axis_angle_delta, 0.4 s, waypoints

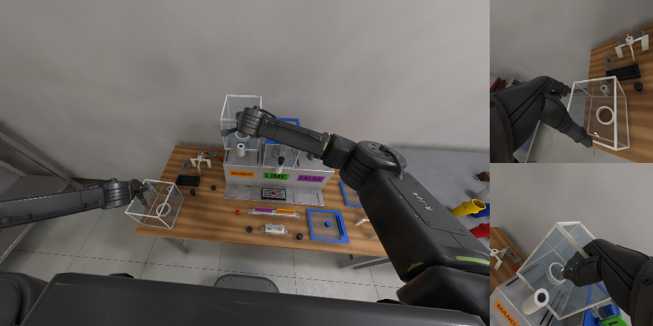R 630 64 413, 26 7 -96, 93 23 27, 0, tips 13 35 104, 17 45 105, 3 42 105, -10 40 102, -23 41 91. L 401 430 254, 0 0 -100, -80 -60 0, 81, tips 13 10 103, 18 -89 104, 3 -90 105, -11 -90 102, -24 -88 86. Base. Head 5 52. Camera 131 8 845, 61 5 -79, 8 -100 0

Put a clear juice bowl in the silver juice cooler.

right position: 0.0 -0.1 -5.6; rotation: 0.00 -1.00 -0.03 1.0; thumb: 0.1 3.9 -2.8; index: -0.2 -2.3 -1.3; middle: 0.2 -1.1 -0.6; ring: 0.2 -0.6 -0.3; little: 0.0 0.0 0.0
left position: 0.0 0.0 0.0
